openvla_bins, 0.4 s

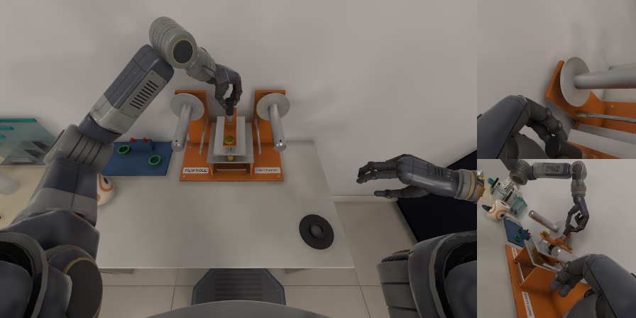R 338 67 454, -41 32 85, -77 -63 -13, 49, tips 15 15 125, 24 79 126, 6 79 125, -10 40 66, -21 39 59. L -30 -171 549, 1 52 86, -70 61 -36, 15, tips 14 -33 123, 23 -62 125, 4 -63 125, -10 -43 56, -22 -42 51. Base. Head 0 54. Camera 670, 0 -58 -81

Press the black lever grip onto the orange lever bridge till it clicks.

128 128 129 128 128 128 130 128 128 128 128 128 128 128 128 128 128 128 128 128 128 128 128 121 120 128 129 128 1 128 128 128 128 128 128 128 128 128 128 128 128 128 128 128 128 128 128 128 128
